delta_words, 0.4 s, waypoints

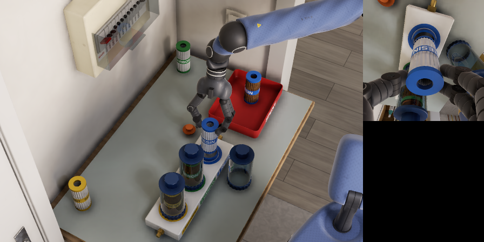R 71 1416 1144, -10 94 -34, 95 -1 -31, 45, tips 0 -34 176, 15 35 178, -15 33 178. Camera 2472, -1 77 63, 100 1 0

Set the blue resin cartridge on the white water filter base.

R down 30 tipaway 0 close 14t500530489i500474493m500476493
